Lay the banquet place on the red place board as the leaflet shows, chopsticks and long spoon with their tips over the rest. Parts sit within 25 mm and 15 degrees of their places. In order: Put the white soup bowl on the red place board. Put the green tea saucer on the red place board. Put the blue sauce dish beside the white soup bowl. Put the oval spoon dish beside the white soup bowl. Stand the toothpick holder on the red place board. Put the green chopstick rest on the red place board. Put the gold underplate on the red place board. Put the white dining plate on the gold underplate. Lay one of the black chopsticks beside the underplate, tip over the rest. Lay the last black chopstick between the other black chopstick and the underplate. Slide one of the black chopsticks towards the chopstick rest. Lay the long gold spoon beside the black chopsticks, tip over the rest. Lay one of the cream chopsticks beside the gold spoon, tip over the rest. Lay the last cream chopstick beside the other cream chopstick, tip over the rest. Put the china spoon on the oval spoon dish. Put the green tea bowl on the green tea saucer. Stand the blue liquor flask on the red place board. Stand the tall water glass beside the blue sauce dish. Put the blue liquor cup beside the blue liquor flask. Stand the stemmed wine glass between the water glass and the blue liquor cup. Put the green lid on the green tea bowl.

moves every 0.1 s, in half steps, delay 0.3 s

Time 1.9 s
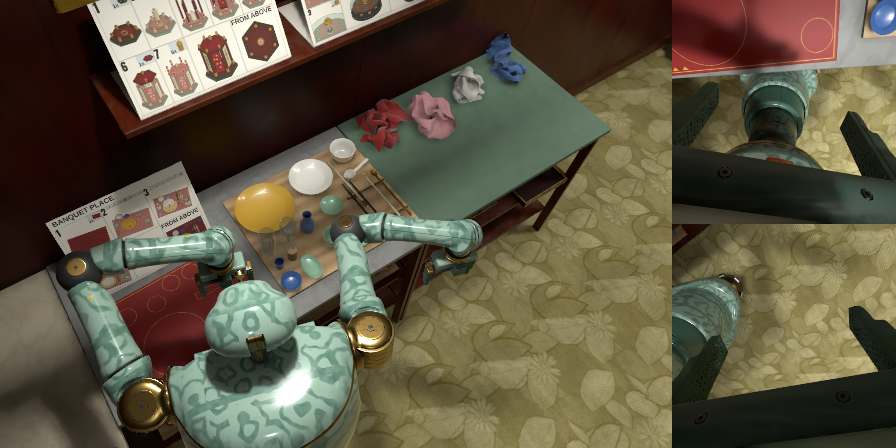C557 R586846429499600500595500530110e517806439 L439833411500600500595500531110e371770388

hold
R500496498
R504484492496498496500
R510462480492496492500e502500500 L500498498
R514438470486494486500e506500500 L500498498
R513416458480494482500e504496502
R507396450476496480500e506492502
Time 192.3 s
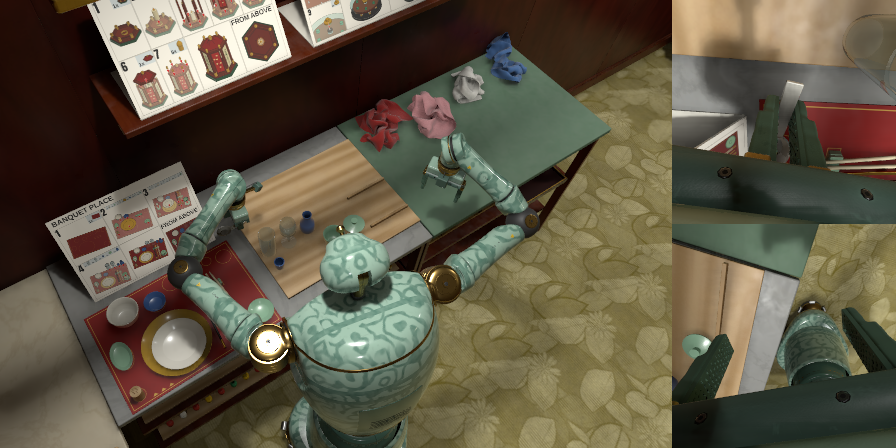C557 R588853504499600500589500455099e642831464 L431882489500600500545500411011e408837423

B491557535
B491558535
B491556534
B491552532
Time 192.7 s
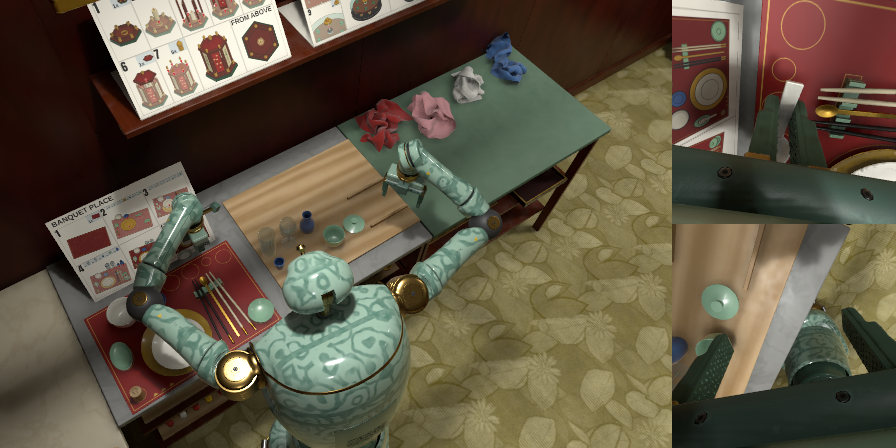C557 R556853496500600500593500464099e615831462 L401882466500600500553500415011e386837400

B493546528
B495539523
B496529517
B497518511
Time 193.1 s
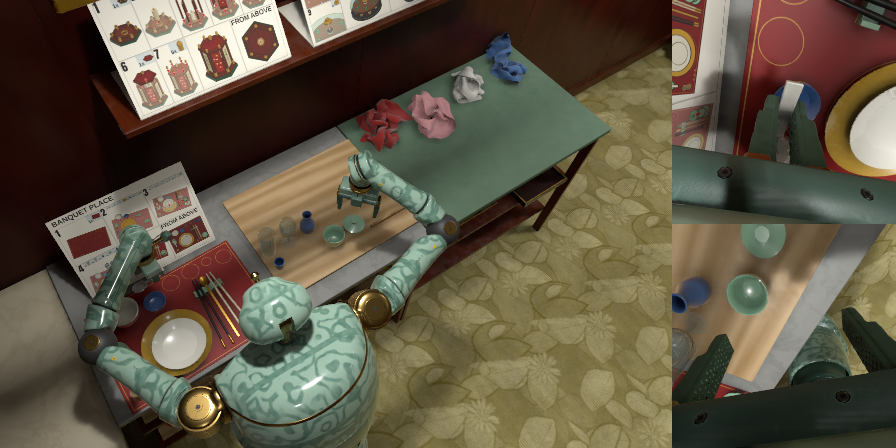C557 R523853484500600500596500473099e585831457 L372882439500600501561500421011e363837371

hold
hold
hold
hold
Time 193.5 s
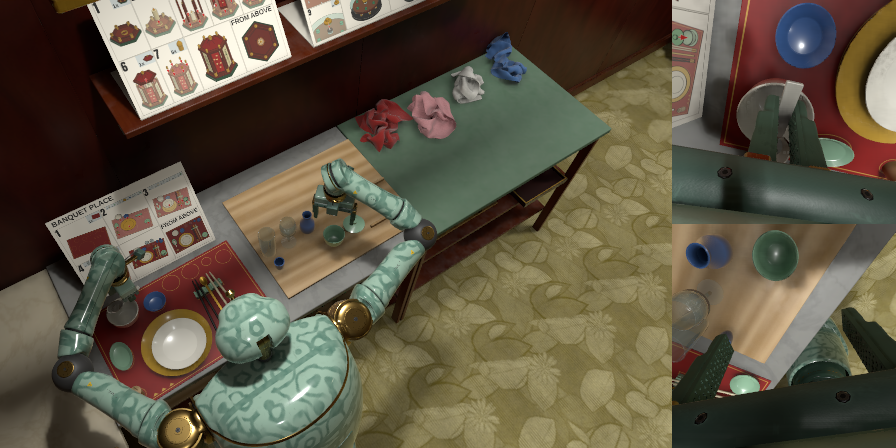C557 R509853478500600500597500478099e569831452 L359882426500600501565500424011e352837355

hold
hold
L502498498500502500500
L500500490500508500500
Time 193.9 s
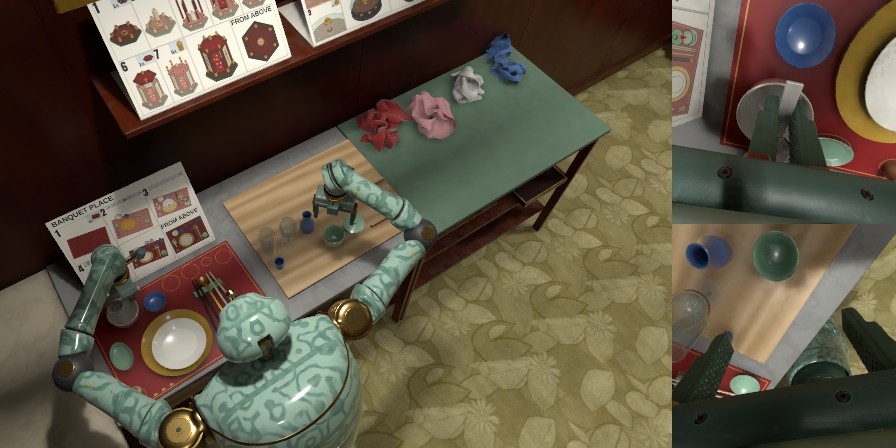C557 R509853478500600500597500478099e569831452 L360882426500600500565500424011e352837355

L500500480500518500500
L502500472500528500500
L501500466500532500500
L503500462500536500500
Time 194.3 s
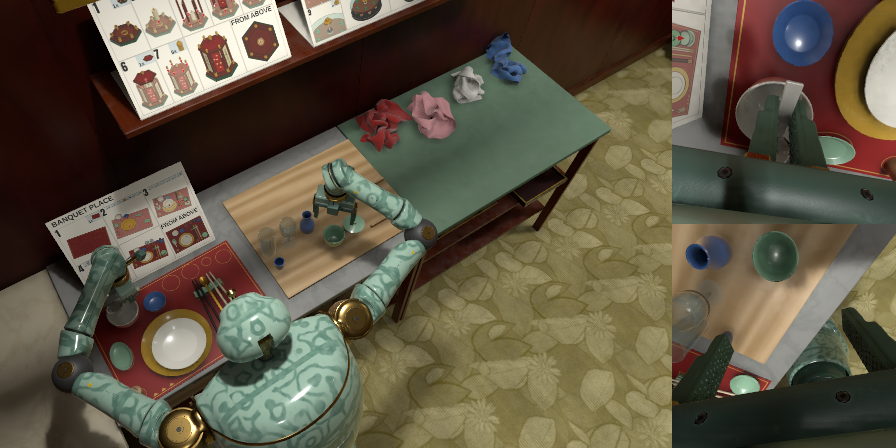C557 R509853479500600500597500478099e569831452 L360883425500600501561501421011e352838354

L503498462498536498500
L501498462498536498500
L501498462500536500500
L501500462500536500500
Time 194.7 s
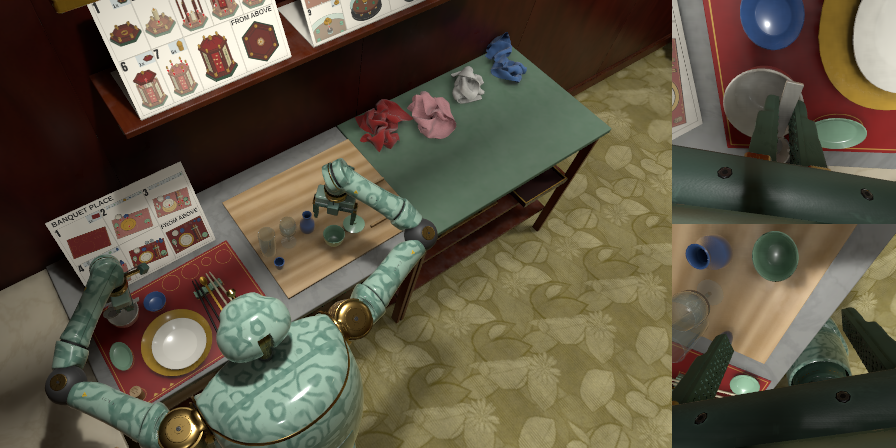C557 R509853478500600500597500478099e569831452 L360883417500600501536501407011e348840346

L501500462498536500500
L501498464498536500500
L501498462500536500500
L503500462500536498500
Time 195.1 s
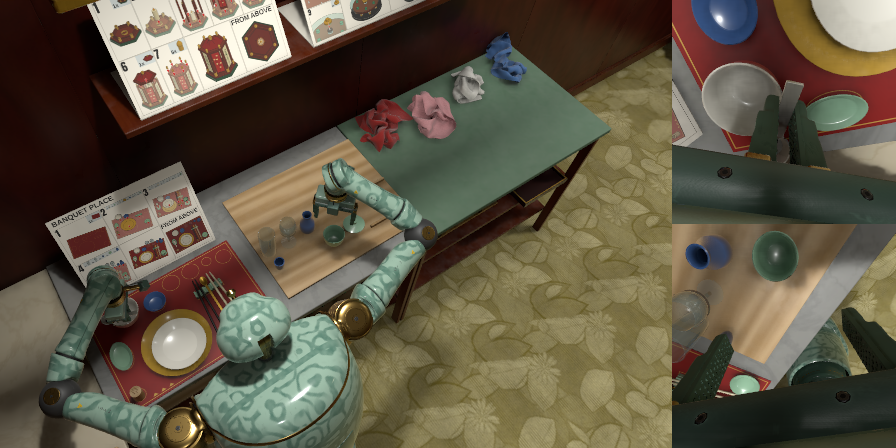C557 R509853478500600500597500478099e569831452 L360883410500600501513501401011e347841340

L501502462498536500500
L501502462498536500500
L501502462500536500500
L501504462500536500500
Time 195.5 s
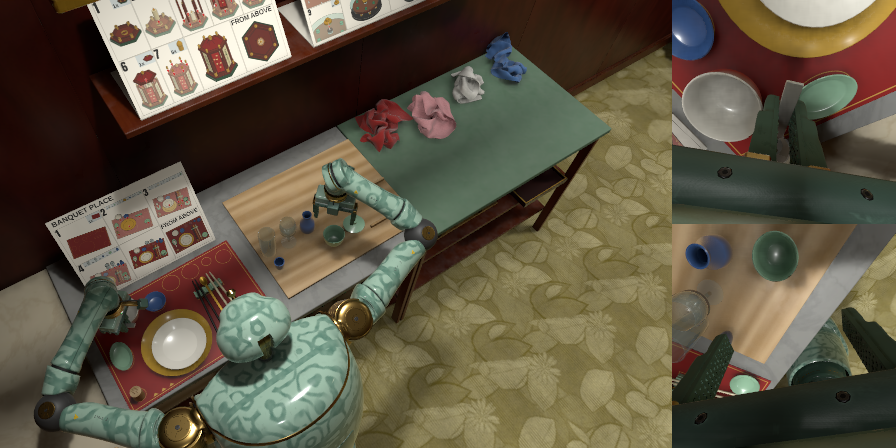C557 R509853478500600500597500478099e569831452 L360883402500600500485501401011e345843333

L501506462500536498500
L503508464498536498500
L501512462498536500500
L501516462500536500500
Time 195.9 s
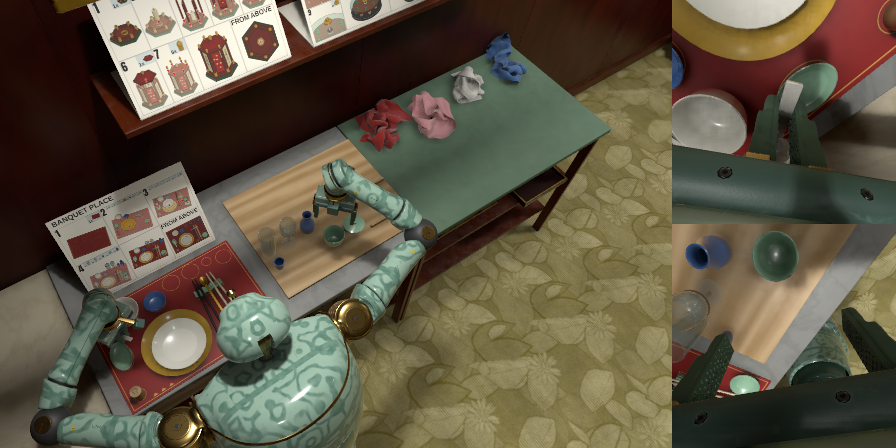C557 R509853478500600500597500478099e569831452 L360884393500600501456500410011e344846324

L501520462500536500500
L501528464500536500500
L501534466500532500500
L502536474500524500500
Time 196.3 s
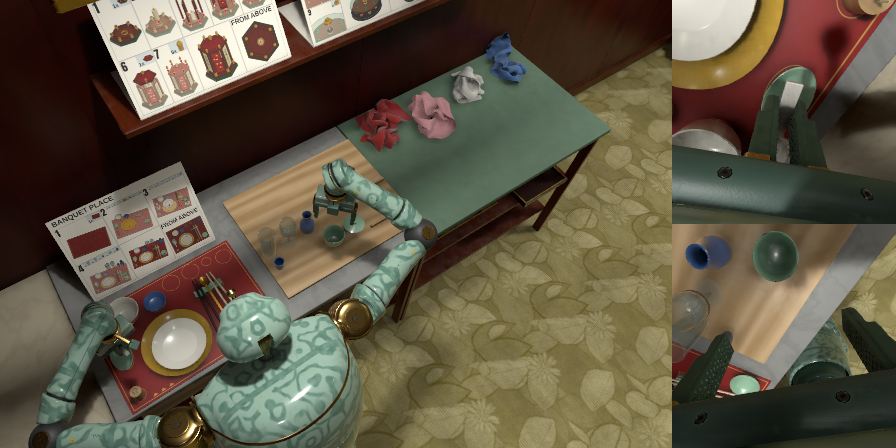C557 R509853479500600500597500478099e569831452 L361887386500600500435500424011e344848318

L502532482500518500500
L502520490
hold
hold
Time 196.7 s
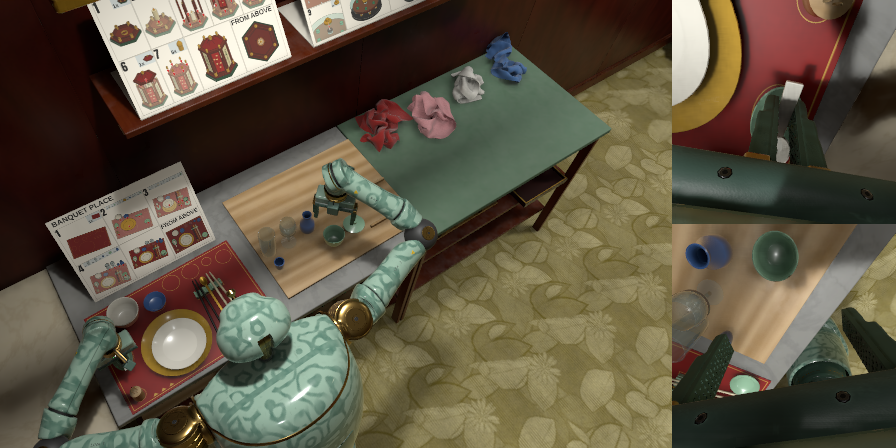C557 R509853478500600500597500478099e569831452 L361895379500600500420500439011e346852310

hold
hold
hold
L500500498
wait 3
L498510498
L496520498
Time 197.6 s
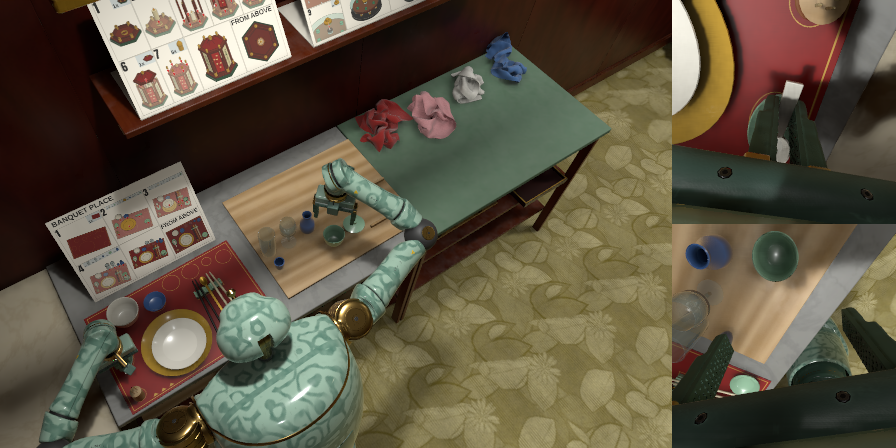C557 R509853478500600500597500478099e569831452 L361896379500600500419500441011e346853309

L498524498e504520496
L500522498
L500516498
L500512500
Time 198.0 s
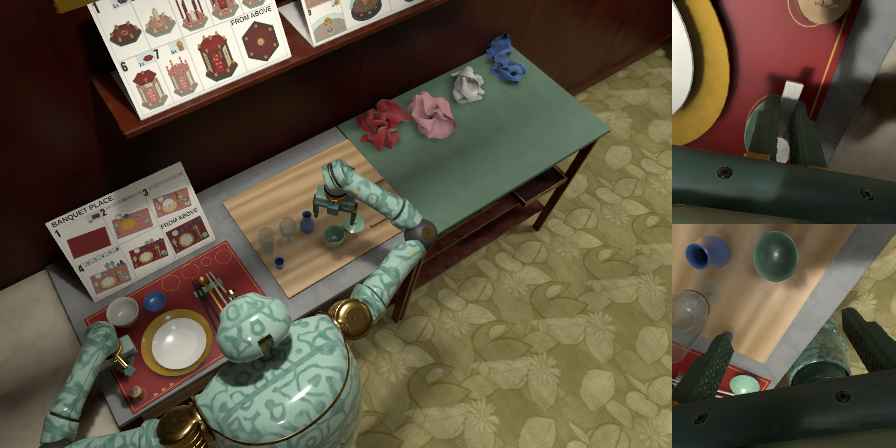C557 R509853478500600500597500478099e569831452 L360900378500600500419500441011e347856308

hold
L502502500500500500518
hold
hold
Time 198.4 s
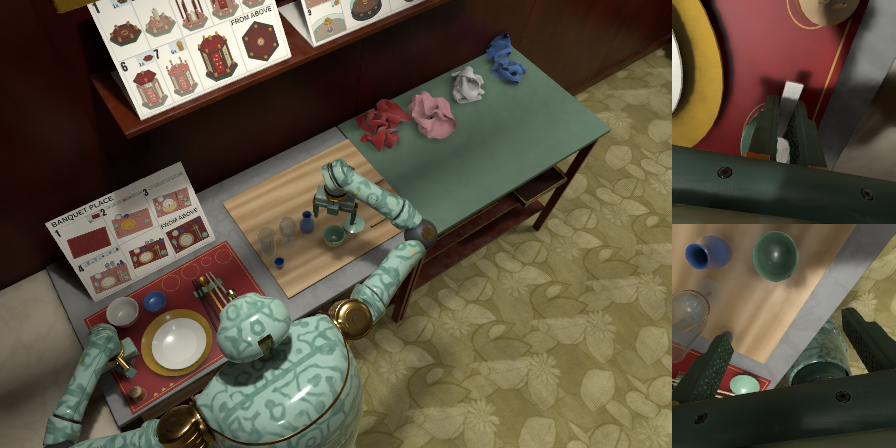C557 R509853478500600500597500478099e569831453 L360903378500600500419500441011e347857308

hold
hold
hold
hold
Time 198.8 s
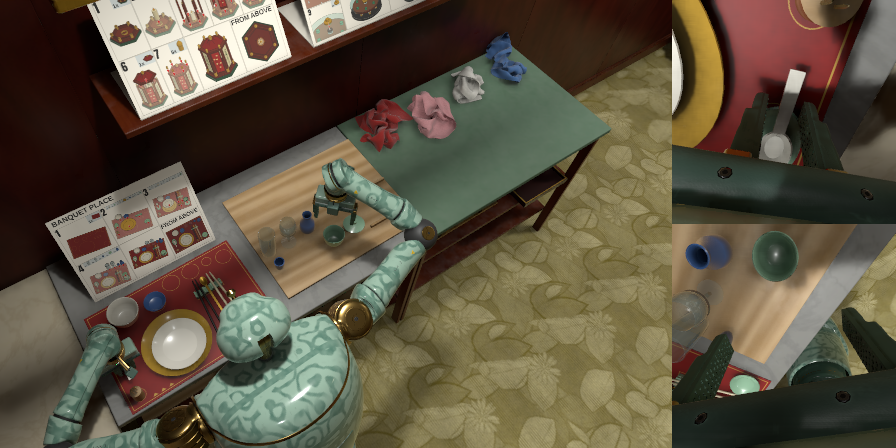C557 R509853478500600500597500478099e569831453 L360903378500600500419500441029e347858308

hold
hold
L498472498
L496442498500496500500
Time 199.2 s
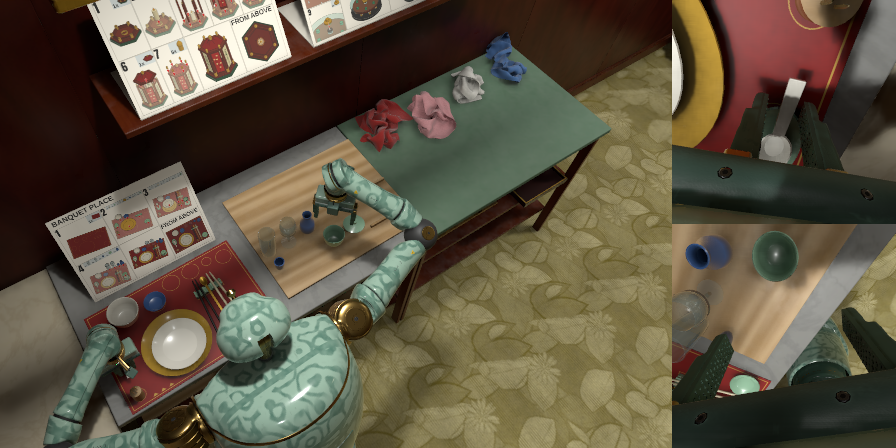C557 R509853478500600500597500478099e569831453 L360903378500600500419500441029e347858308

L492418496500484500500
L488408494500474500500
L482416492500468500500
R502502502500500500495 L480434490500464500500
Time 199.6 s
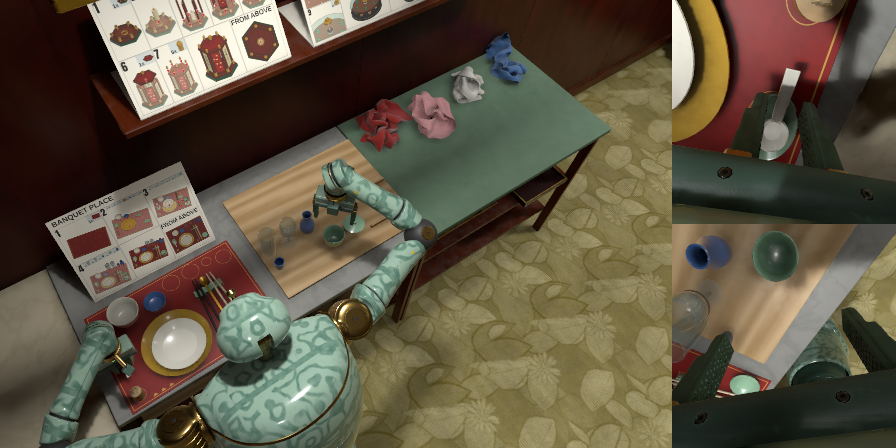C557 R509853478500600500597500478099e569831453 L360895378500600500421500439029e346855308

R502514512 L478448490500462498500
R504532524 L478458492500462498500
R507552534 L480466492498462500500
R509568538 L480470490498462500500
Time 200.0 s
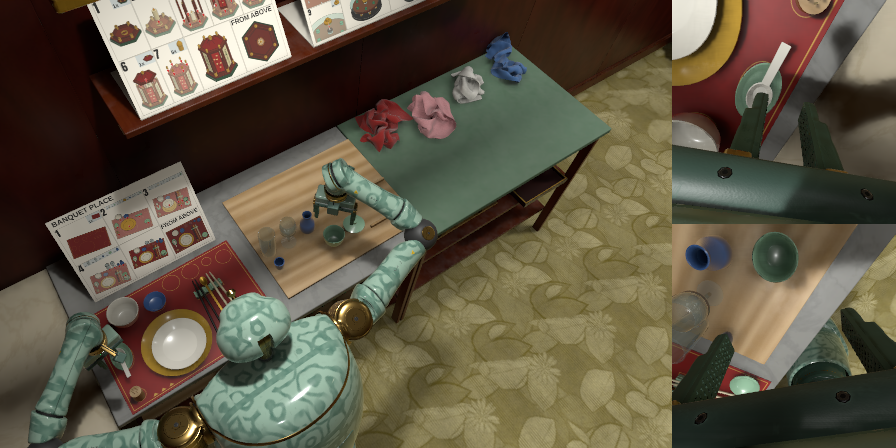C557 R510854480500600500597500478094e569831453 L355877376500600501441501419029e345843307

R509578534 L480474490500464500500
R506584526 L480476490500464502500
R504582518 L480478490500462502500
R502576512 L478480492500462500500
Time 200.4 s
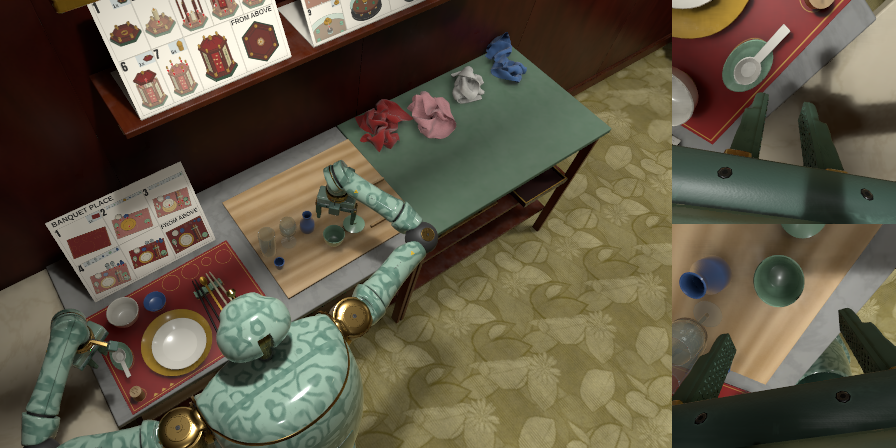C557 R511866487500600499597500478094e570834452 L351871375501600500463500407029e345840306

R500558508 L478484490500462500500
R500540504 L480486490500464500500
R502520500 L480486490500464500500
L480484490500464500500
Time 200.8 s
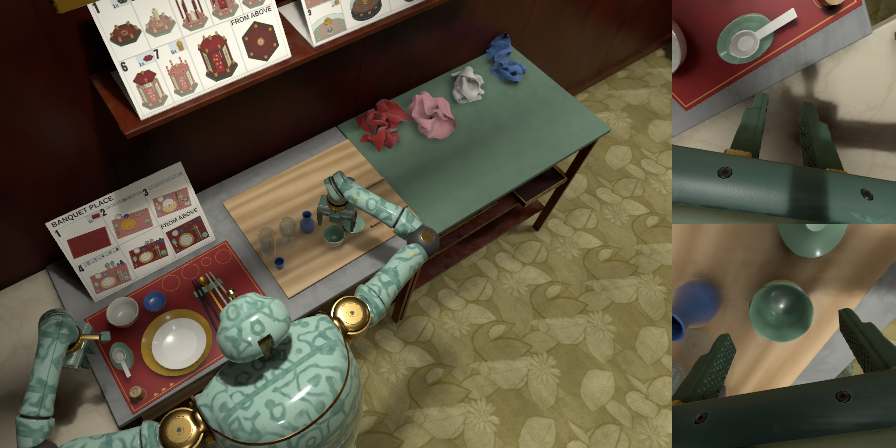C557 R512884490501600500597499478094e571838451 L346867373500600501491501400029e346836305

L480486490500464500500
L482488492498466502500
L486490494498472502500
L490492496500482500500
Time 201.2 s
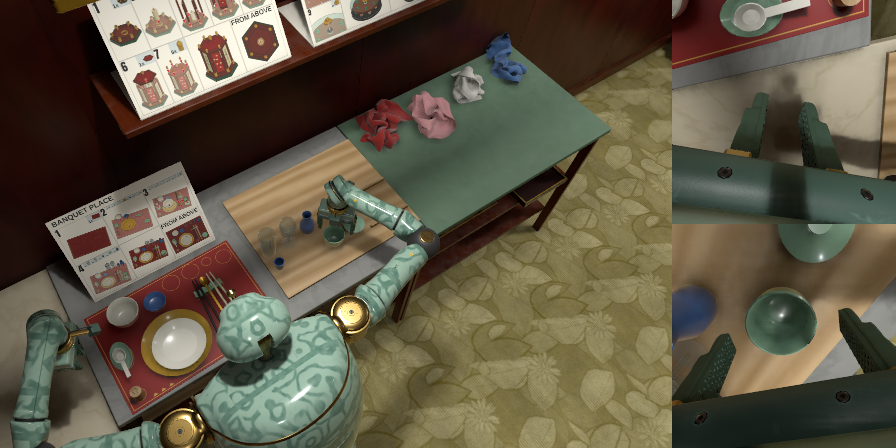C557 R512888491500600500597500478094e572839450 L341863371501600501522501402029e346834303

L494494496500490500500
hold
hold
L502500500
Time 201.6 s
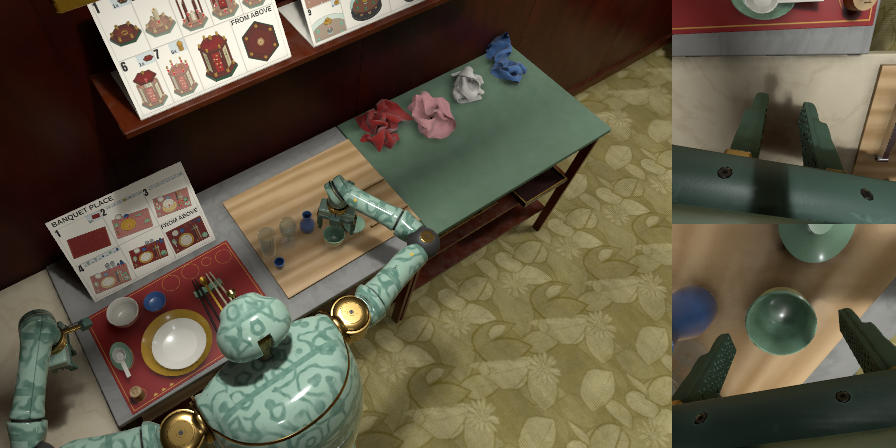C557 R512888491500600500597500478094e572839450 L339862370500600500536500407029e346833303

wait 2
R496512496
R492524494500498502500
R494528496
R496526496
